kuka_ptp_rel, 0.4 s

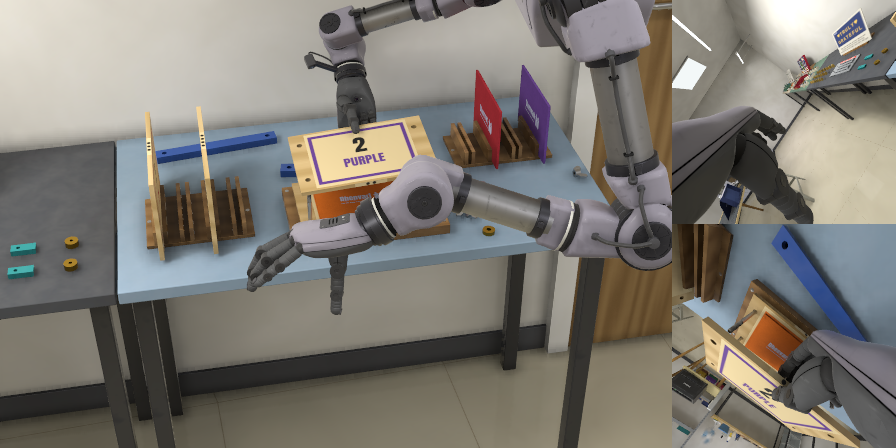R joints -8 37 76 94 -90 66, 291 -325 143, -9 99 7, 2 7 -100, 3, tips 15 37 125, 21 55 125, 5 54 125, -12 42 56, -28 39 51. L joints -20 18 130 0 -50 0, 432 342 310, 41 23 -89, -91 21 -36, 96, tips 15 12 123, 26 -105 124, 5 -106 125, -16 -106 122, -40 -102 103. Torso joints 658. Base. Camera 445 1501 1264, -5 -81 -59, -100 8 -3

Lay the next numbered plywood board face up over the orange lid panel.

R: PTP_REL {A1 0.94, A2 -1.64, A3 -3.52, A4 -1.30, A5 1.24, A6 -5.08}
R: GRIP(0.0)
L: PTP_REL {A1 0.01, A2 -0.06, A3 -0.01, A4 0.00, A5 -0.01, A6 -0.05}
